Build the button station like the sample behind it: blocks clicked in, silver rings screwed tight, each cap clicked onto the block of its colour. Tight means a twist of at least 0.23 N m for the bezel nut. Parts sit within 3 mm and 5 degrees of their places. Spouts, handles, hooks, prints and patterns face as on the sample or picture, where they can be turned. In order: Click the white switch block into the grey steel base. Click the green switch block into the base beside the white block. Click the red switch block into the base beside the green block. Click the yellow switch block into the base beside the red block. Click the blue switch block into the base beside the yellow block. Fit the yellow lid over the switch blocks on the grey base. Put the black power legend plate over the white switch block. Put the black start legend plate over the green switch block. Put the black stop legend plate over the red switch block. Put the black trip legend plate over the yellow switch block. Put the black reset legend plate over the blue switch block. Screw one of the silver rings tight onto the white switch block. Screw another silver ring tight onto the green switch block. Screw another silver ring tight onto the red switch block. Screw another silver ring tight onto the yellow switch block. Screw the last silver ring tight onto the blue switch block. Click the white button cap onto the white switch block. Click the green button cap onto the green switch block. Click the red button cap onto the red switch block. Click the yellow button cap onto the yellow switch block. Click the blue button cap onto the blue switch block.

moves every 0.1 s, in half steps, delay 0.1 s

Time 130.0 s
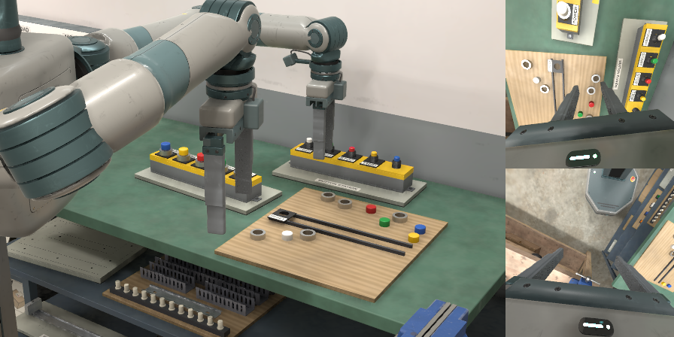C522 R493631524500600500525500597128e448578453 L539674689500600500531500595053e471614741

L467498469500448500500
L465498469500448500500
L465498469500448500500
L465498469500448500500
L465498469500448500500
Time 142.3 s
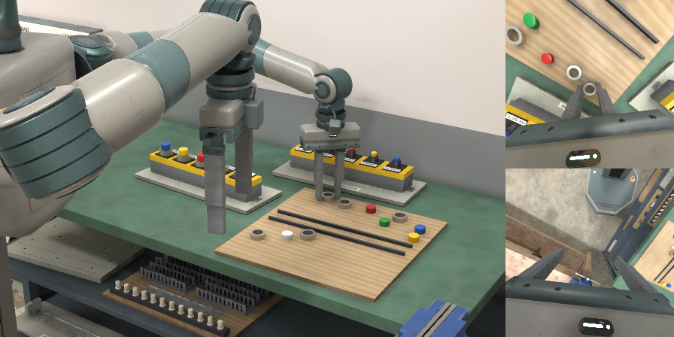C522 R493631524500600500525500597128e448577453 L543703694500600500401500484031e473621739

L498422502500498498500e498476504
L497394508500494500500
L494374524500486500500
L490372541500478500500
L486394563500466500500
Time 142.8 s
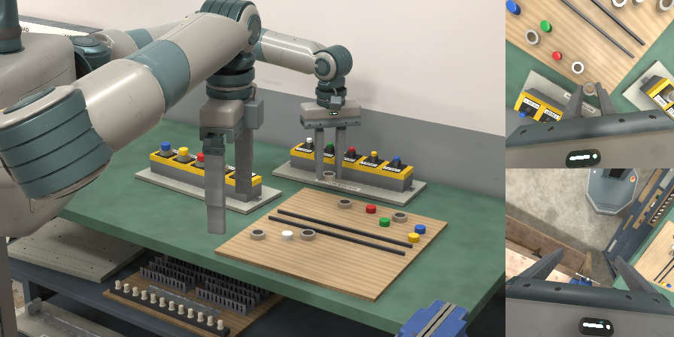C522 R493631524500600500525500597128e448578453 L543688695500600500402500480031e471616741

L483426577500458500500
L482458587500452500500
L484480591500450500500
L484492591502450500500
L482496591502450500500
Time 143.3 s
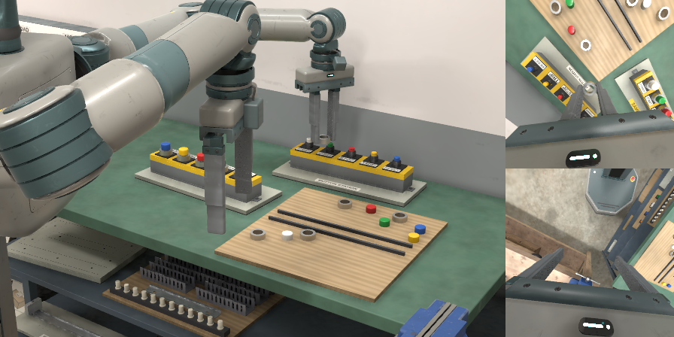C522 R493631524500600500525500597128e448578453 L541673711500600499412500453031e463613745

L482498589502450500500
L482498589500450500500
L482500591500450500500
L484506591500450500500
L484522585502454500500
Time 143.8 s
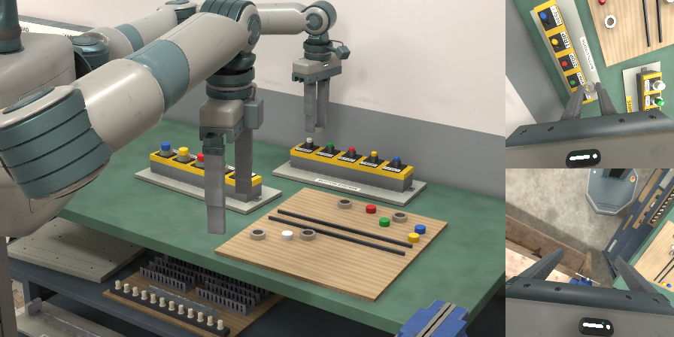C522 R493631524500600500525500597128e448578453 L537673732500600499437499422031e453612749

L485538575502458500500
L487546551502472500500
L491542529502484498500
L495528510
hold
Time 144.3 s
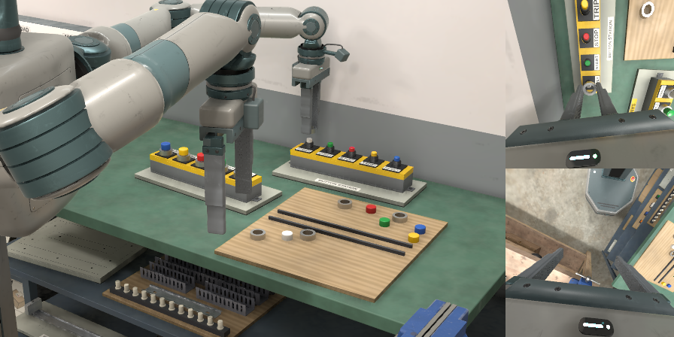C522 R493631524500600500525500597128e448578453 L535681744500600500456500410031e450613751

L498502498500500500500
hold
hold
hold
L498508498
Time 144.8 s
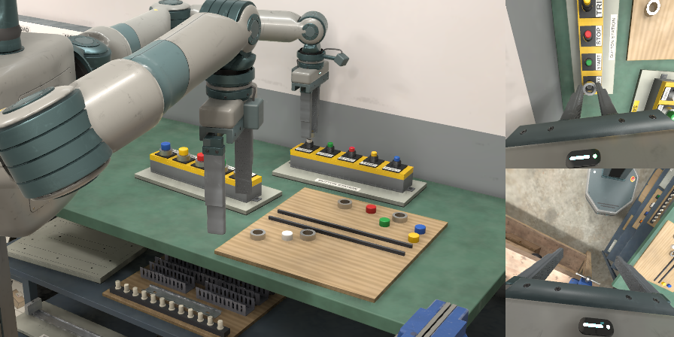C522 R493631524500600500525500597128e448578453 L535683744500600500457500410031e450613751

L498520498
L498526498
L500526498
L498522500
L498518500
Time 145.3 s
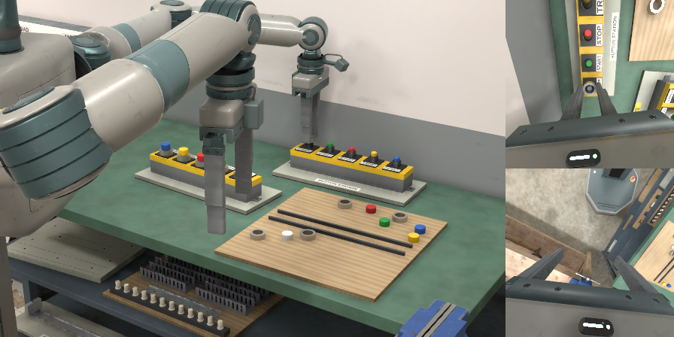C522 R493631524500600500525500597128e448578453 L535686744500600500457500410031e450613750

hold
L498504498
hold
hold
L498498498500546498500
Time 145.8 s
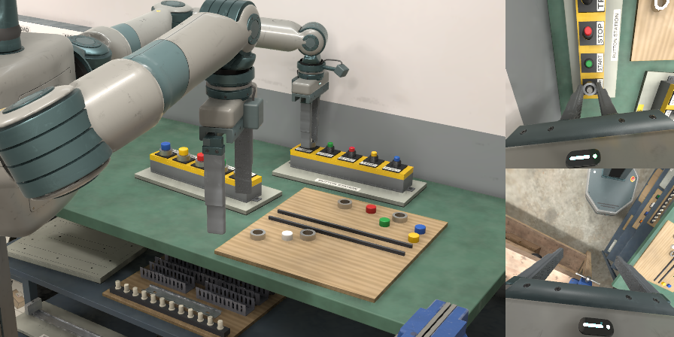C522 R493631524500600500525500597128e448578453 L535689744500600500457500410031e451613750

L498498498500592498500
L498498498500628500500
L498498498500638500500
L498498498500642500500
L498498498498642500500
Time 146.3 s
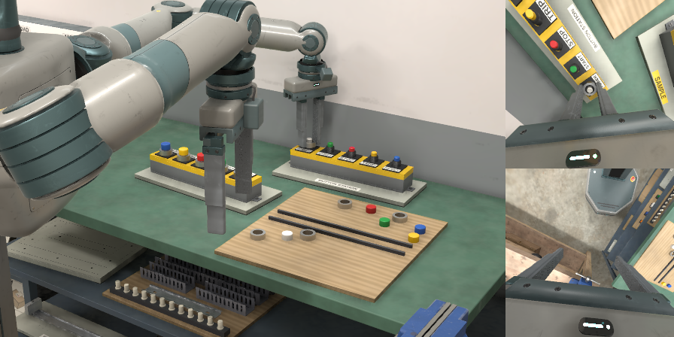C522 R493631524500600500525500597128e448578453 L535689744500600500409500459031e451613750

L498498498498644500500
L498498498500642500500
L498498498500644500500
L498498498500644500500
L498498498500644500500
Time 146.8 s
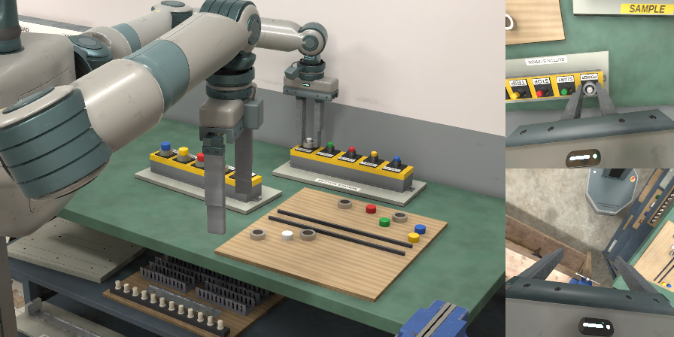C522 R493631524500600500525500597128e448578453 L535689744500600500418500557031e451613750

L498498498500642500500
L498498498500642500500
L498498498500644500500
L498498498500644500500
L498498498500644500500
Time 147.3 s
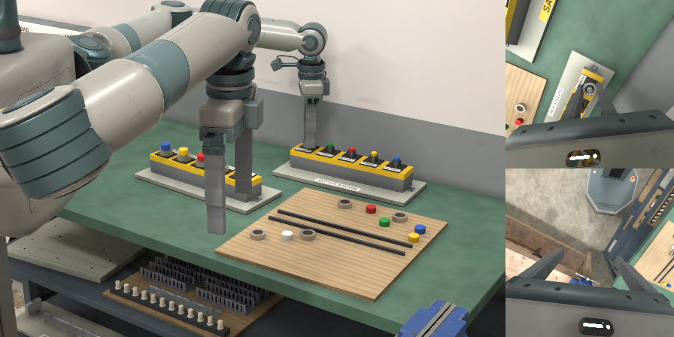C522 R493631524500600500525500597128e448578453 L535689744500600500517500599031e450613750

L498498498500642500500
L498498498500642500500
L498498498500644500500
L498498498500644500500
L498498498500644500500
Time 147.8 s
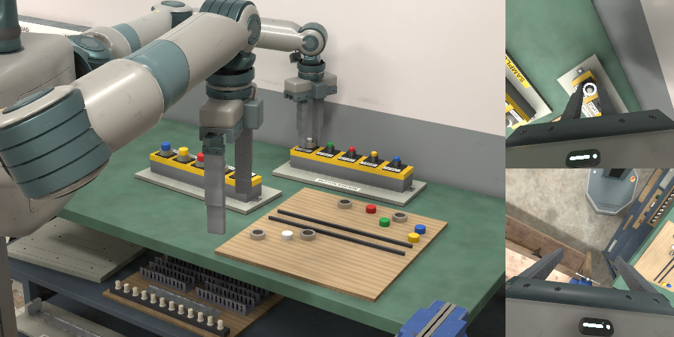C522 R493631524500600500525500597128e448578453 L535689744500600500589500546031e451613750

L498498498500644500500
L498498498500644500500
L498498498500644500500
L498498498500642500500
L498498498500642500500
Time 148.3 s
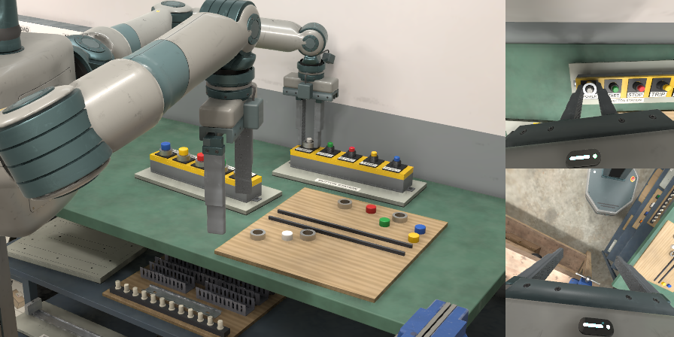C522 R493631524500600500525500597128e448578453 L535689744500600500585500447031e451614750

L498498498500642500500
L498498498500636500500
L498498498500598500500
L498498498500554500500
hold
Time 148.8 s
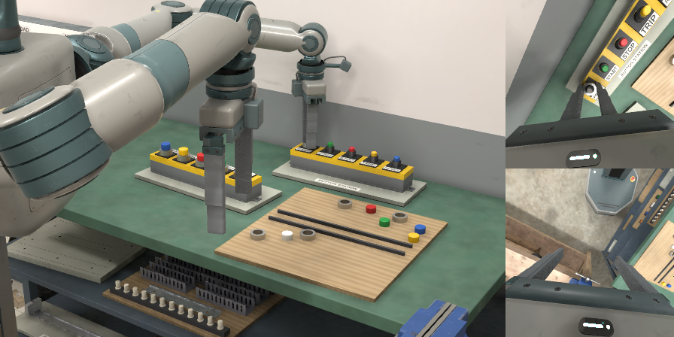C522 R493631524500600500525500597128e448578453 L535689744500600500509500400031e451614750

hold
hold
hold
L498498498500500500510
L498498498500500500508
hold
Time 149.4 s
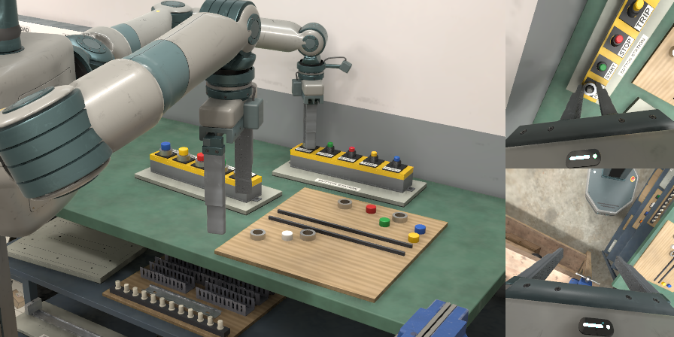C522 R493631524500600500525500597128e448578453 L535690744500600500507500400039e451614750

hold
L498496500500474500500
L498496500500430498500
L498496498500390498500
L498496498500368500500
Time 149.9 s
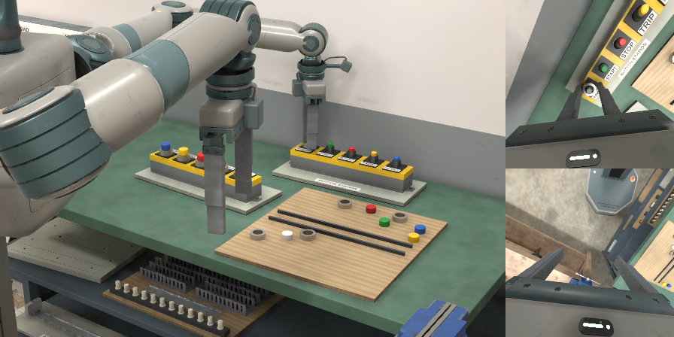C522 R493631524500600500525500597128e448578453 L536690744500600500528500404039e451613750

L498496498500360500500
L498496500500356500500
L496496500500356500500
L496496500500356500500
L496496498500356500500
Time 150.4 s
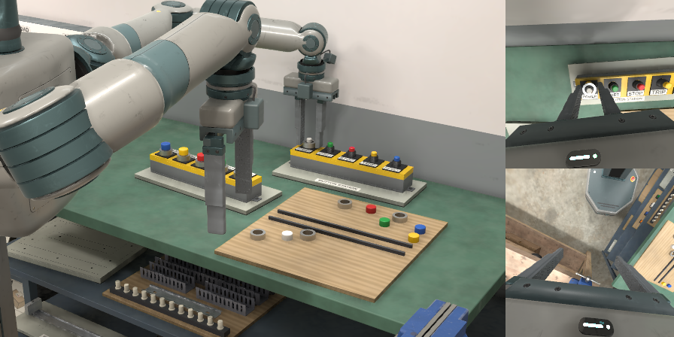C522 R493631524500600500525500597128e448578453 L536689744500600500593500463039e451614750

L498496498500356500500
L498496498500356500500
L498496500500358500500
L498496498500358500500
L498496498500356500500
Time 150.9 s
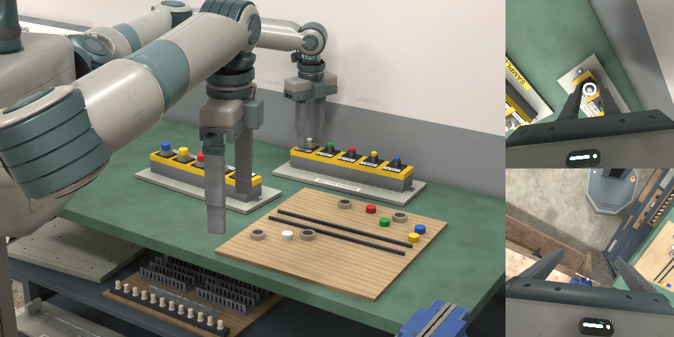C522 R493631524500600500525500597128e448578453 L535689744500600500580500560039e450613750

L496496498500356500500
L496496500500356500500
L496496500500356500500
L498496500500356500500
L498496498500356500500
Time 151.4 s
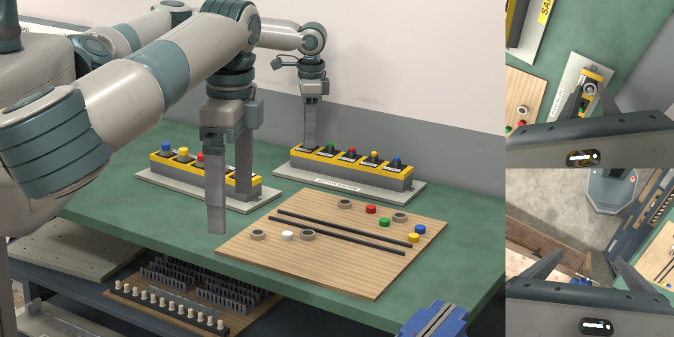C522 R493631524500600500525500597128e448578453 L535689744500600500479500598039e450613751

L498496498500358500500
L498496498500358500500
L498496498500356500500
L498496498500356500500
L498496498500356500500
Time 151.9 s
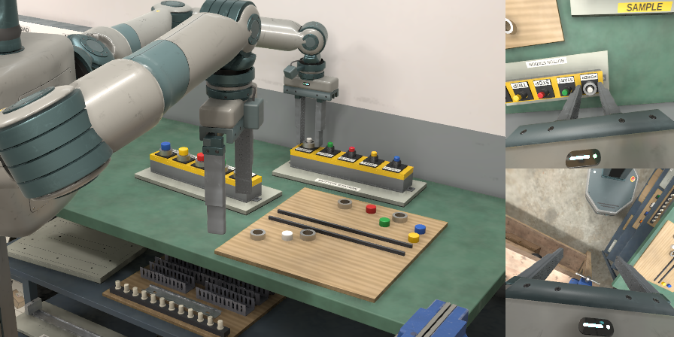C522 R493631524500600500525500597128e448578453 L535689744500600500409500542039e451613750

L496496500500356500500
L496496500500356500500
L496496500500356500500
L498496498500356498500
L498496498500382498500
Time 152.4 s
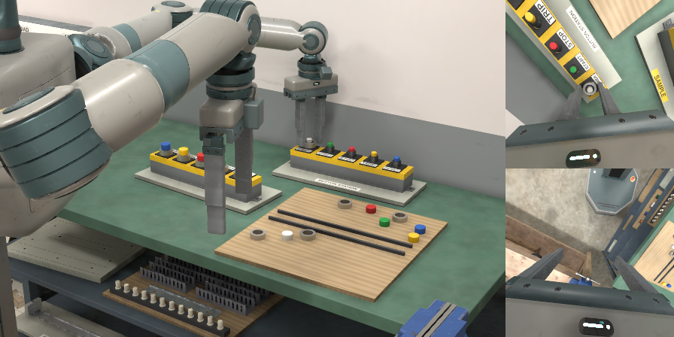C522 R493631524500600500525500597128e448578453 L535689744500600500424500435039e451614750

L498496498500426500500
L498498500500466500500
hold
L496498500500498500490
hold
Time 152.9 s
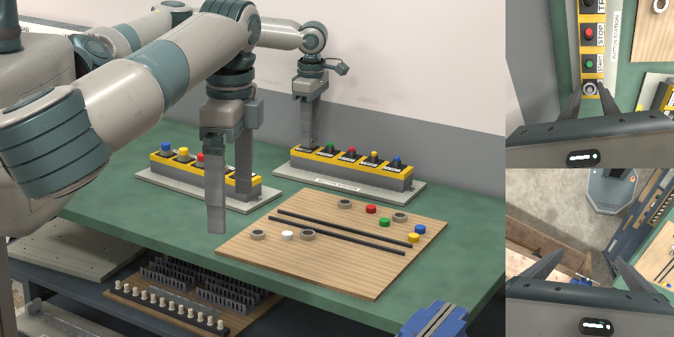C522 R493631524500600500525500597128e448578453 L536688744500600500458500409039e451614750

hold
hold
L496496498500526500500
L496496498500568500500
L496496498500610500500
L496496498500632500500
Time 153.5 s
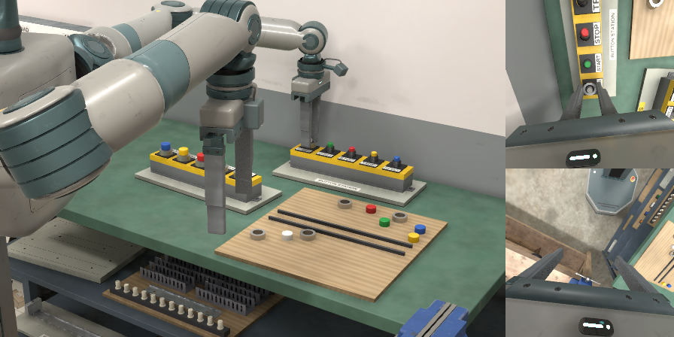C522 R493631524500600500525500597128e448578453 L536689744500600500447500415032e450613750

L496496498500640500500
L498496500500644500500
L498496500500644500500
L498496500500644500500
L498496500500644500500
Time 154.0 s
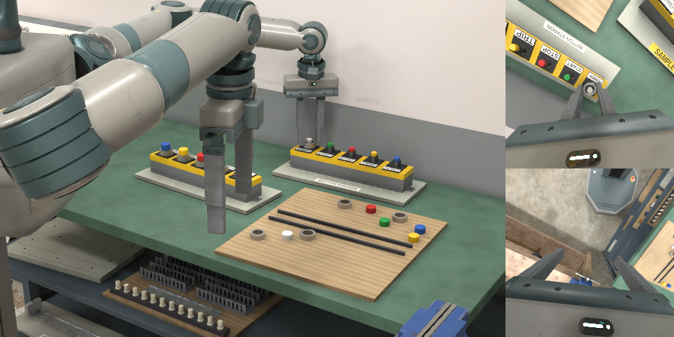C522 R493631524500600500525500597128e448578453 L535689744500600500400500498032e450613750

L498496500500644500500
L498496500500644500500
L498496500500644500500
L500496500500644500500
L500496498500644498500
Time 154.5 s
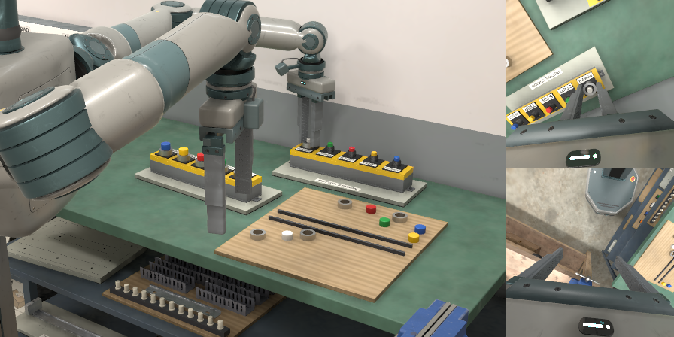C522 R493631524500600500525500597128e448578453 L535689744499600500447500585032e450614750

L500496498500642498500
L500496498500642498500
L500496498500644498500
L500496498500644500500
L500496498500644500500
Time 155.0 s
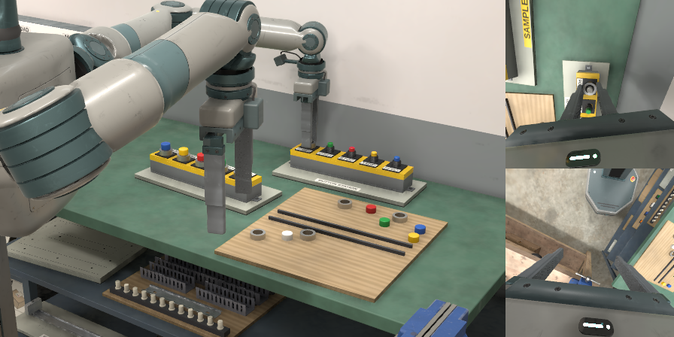C522 R493631524500600500525500597128e448578453 L535689744500600500545500589032e451614750

L498496498500644500500
L498496496498644498500
L498496496498644498500
L498496496498644500500
L498496496500644500500
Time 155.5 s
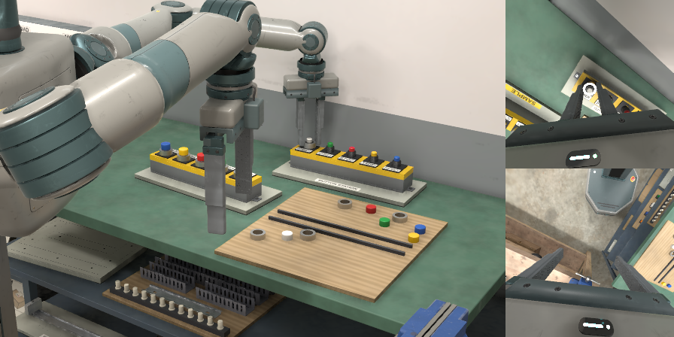C522 R493631524500600500525500597128e448578453 L535689745500600500600500507032e450613751

L498496496500644500500
L498496496500644500500
L498496496500644500500
L496496496498644500500
L496496498498618500500
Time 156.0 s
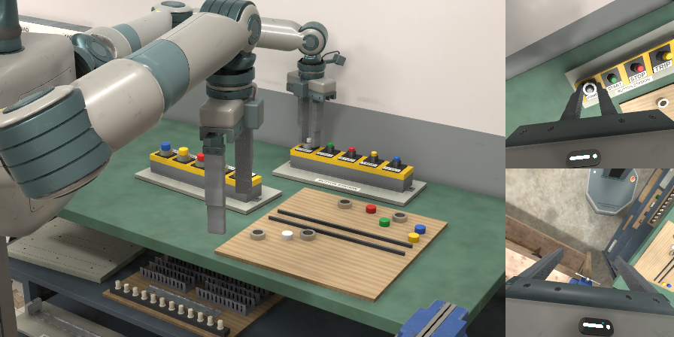C522 R493631524500600500525500597128e448578453 L536689744500600500548500412032e451614750

L496496498500574500500
L496496498500534500500
hold
hold
hold
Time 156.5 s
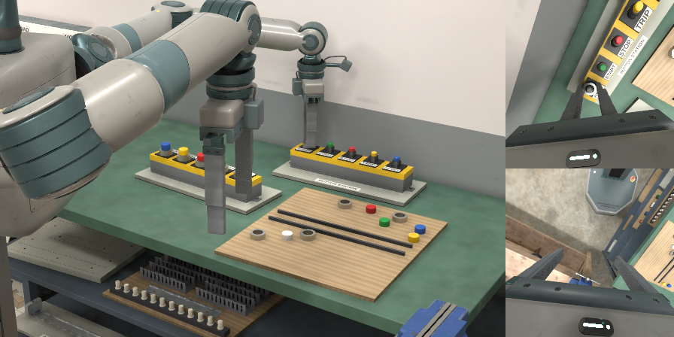C522 R493631524500600500525500597128e448578453 L536689744500600500507500400032e450613750

L498496498500500500507
hold
hold
hold
L496498500500492500500
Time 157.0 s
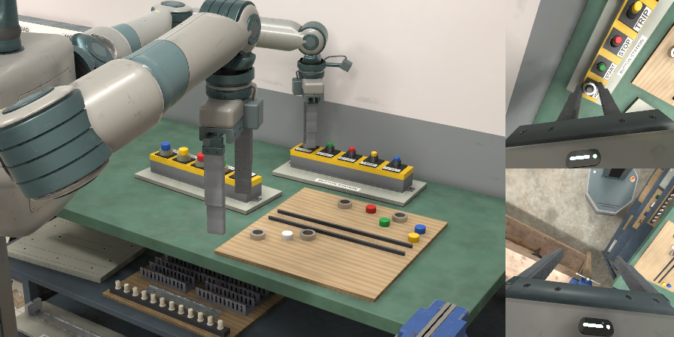C522 R493631524500600500525500597128e448578453 L536689744500600500507500400039e451614750

L496498498500454500500
L496498498500410500500
L498496498500376500500
L498498500500362500500
L498498500500358500500
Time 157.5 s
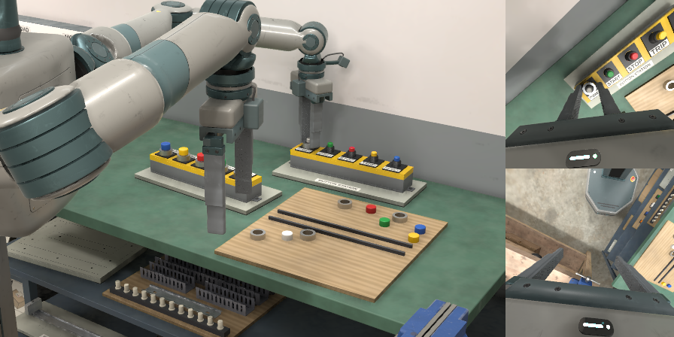C522 R493631524500600500525500597128e448578453 L536689744500600500562500422039e451614750

L496498500500356500500
L496496498500356500500
L496496498502356500500
L498496498502356500500
L498498498502356500500
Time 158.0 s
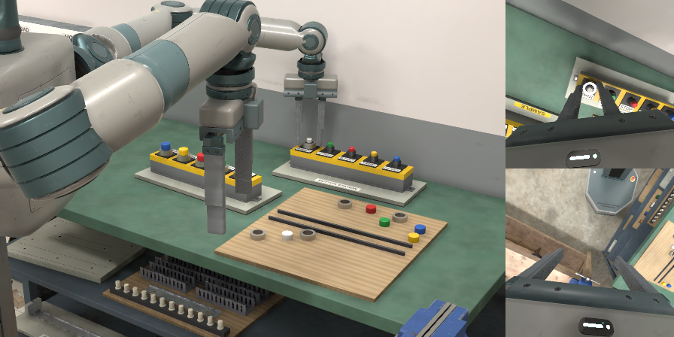C522 R493631524500600500525500597128e448578453 L535689744500600500600500503039e450614750

L498498500500358500500
L496498500500358500500
L496496500500356500500
L496496498500356500500
L498496498500356500500
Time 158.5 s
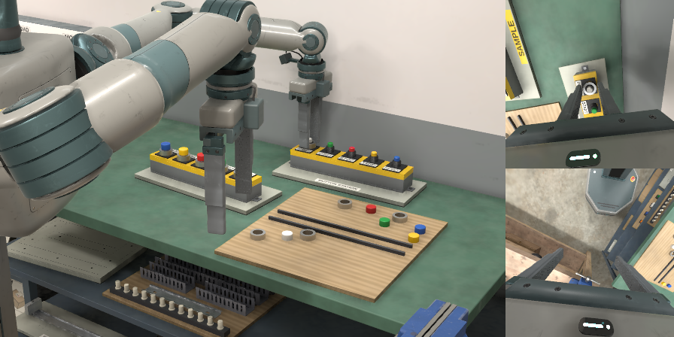C522 R493631524500600500525500597128e448578453 L535689744500600500549500587039e451614750

L498498498500356500500
L498498498500356500500
L498498498500356500500
L498496498500358500500
L498496500500358500500
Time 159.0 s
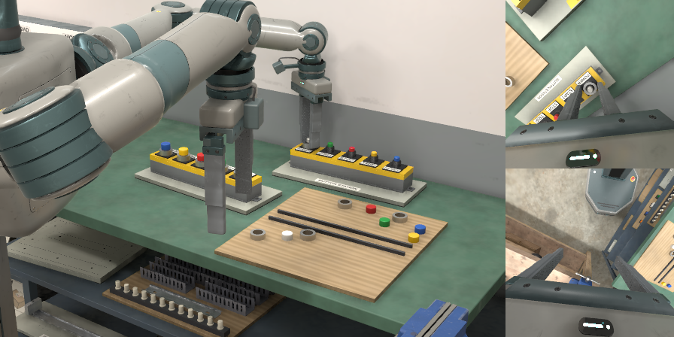C522 R493631524500600500525500597128e448578453 L536689744500600500450500587039e451614750

L496496500500356500500
L496498500500356500500
L496498498500356500500
L498498498500356500500
L498496498500356500500
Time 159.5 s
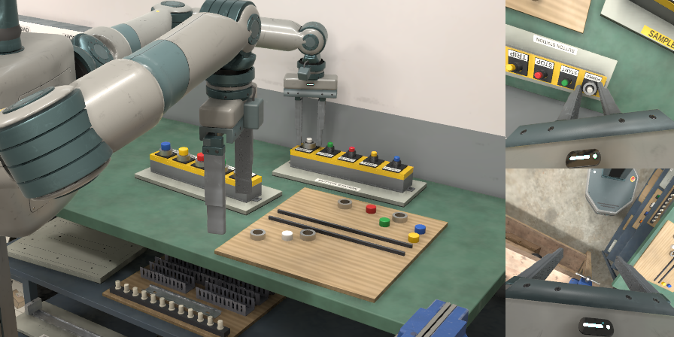C522 R493631524500600500525500597128e448578453 L535689744500600500400500502039e450614750

L498496498500356500500
L498496500502358500500
L498498500502364500500
L498498500500402500500
L496498498
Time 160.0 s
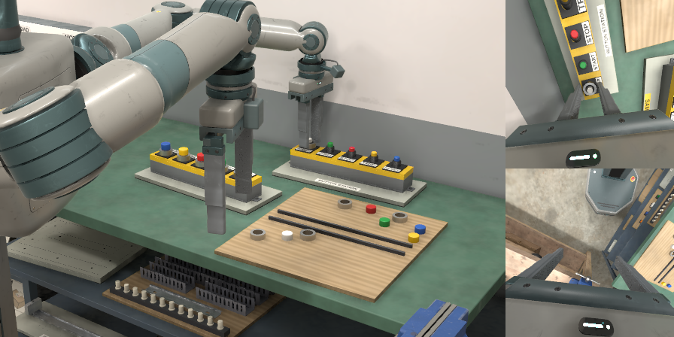C522 R493631524500600500525500597128e448578453 L536689744500600500445500416039e451614750

hold
L496496498500496500490
hold
hold
hold
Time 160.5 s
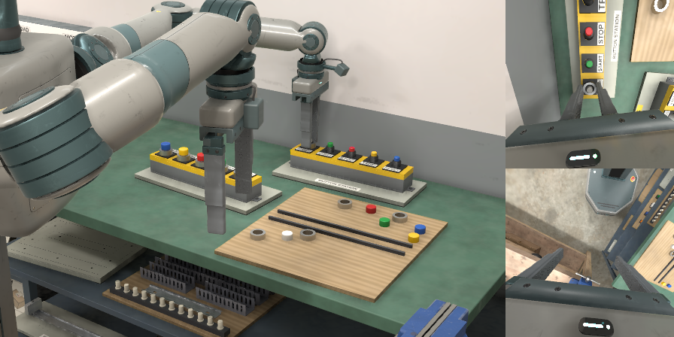C522 R493631524500600500525500597128e448578453 L535689744500600500458499409032e451614750

L498498498500508498500
L498498498500546498500
L498498498500590500500
L498498498500624500500
L498498498500638500500
L498498498500642500500
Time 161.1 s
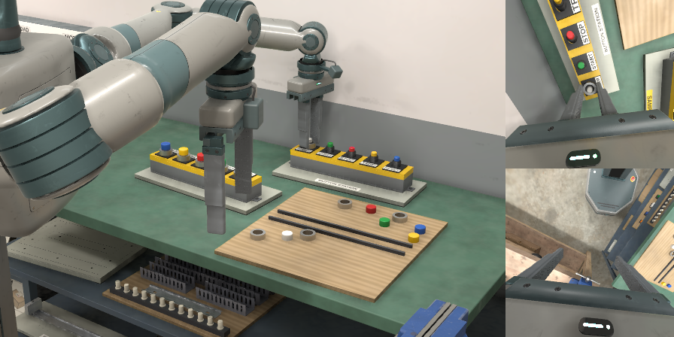C522 R493631524500600500525500597128e448578453 L535689744500600500420500440032e451614750

L498498498500642500500
L498498498500644500500
L498498498500644500500
L498498498500644500500
L498498498498644500500
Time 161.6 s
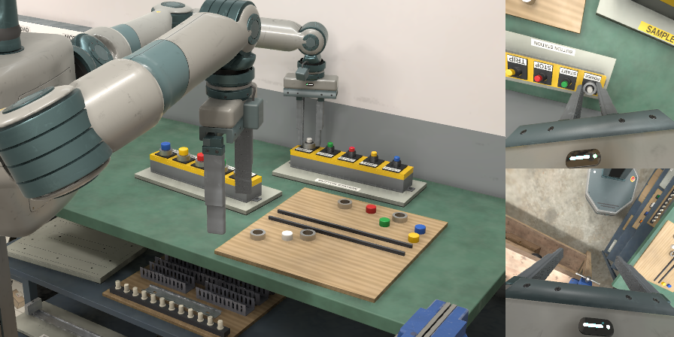C522 R493631524500600500525500597128e448578453 L535689744500600500404499528032e451614750

L498498498498644500500
L498498498500644500500
L498498498500644498500
L498498498500644498500
L498498498500644500500
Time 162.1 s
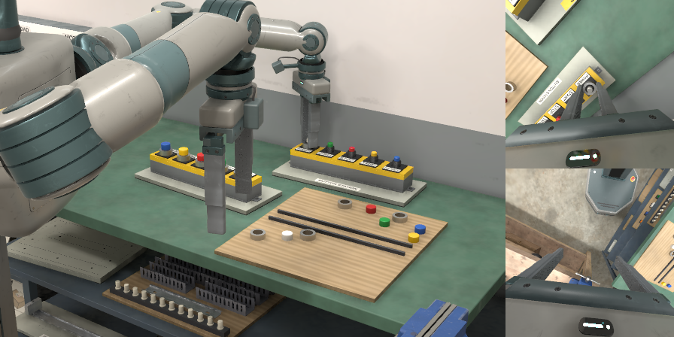C522 R493631524500600500525500597128e448578453 L535689744500600500485500599032e450614750

L498498498500642500500
L498498498500642500500
L498498498500644500500
L498498498498644500500
L498498498498644500500
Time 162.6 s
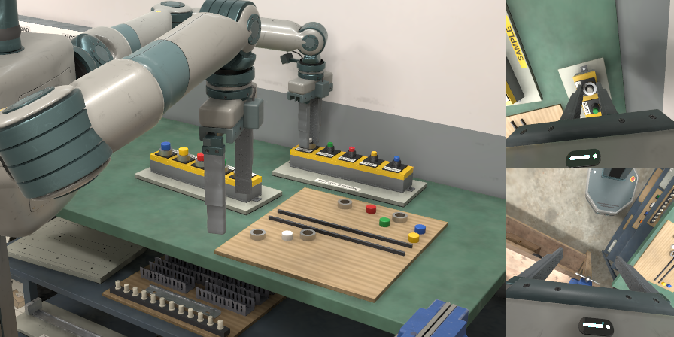C522 R493631524500600500525500597128e448578453 L535689744500600501577500564032e451614750

L498498498498644500500
L498498498500644500500
L498498498500644500500
L498498498500644500500
L498498500500496500500
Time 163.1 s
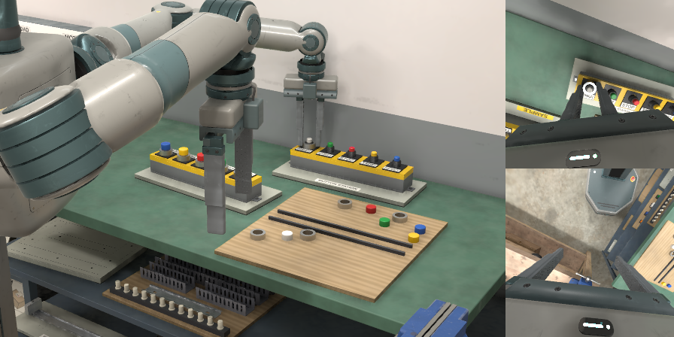C522 R493631524500600500525500597128e448578453 L535689744499600500594501467033e451614750

hold
hold
hold
hold
L496496498500508500490
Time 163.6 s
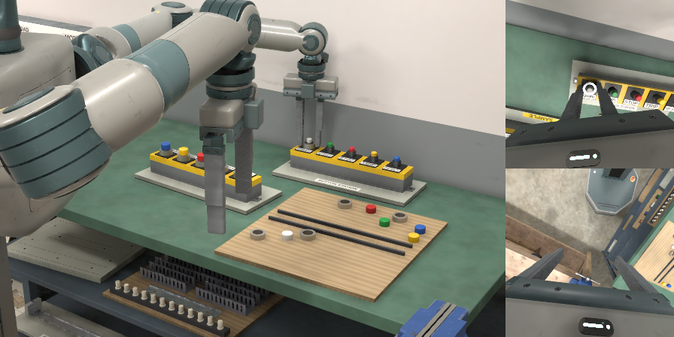C522 R493631524500600500525500597128e448578453 L535689744499600500597501477033e451614750

L498496498500522500500
L498496498500532500500
L498496498500534500500
L496496498500528500500
hold
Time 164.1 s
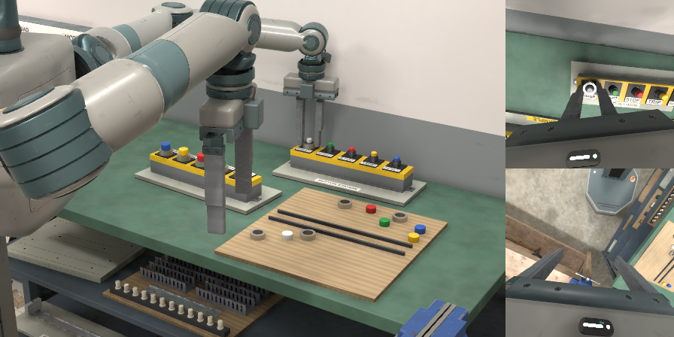C522 R493631524500600500525500597128e448578453 L535689744499600500594501466032e451614750

hold
hold
hold
L498496498500504500510
L498496498500504500509
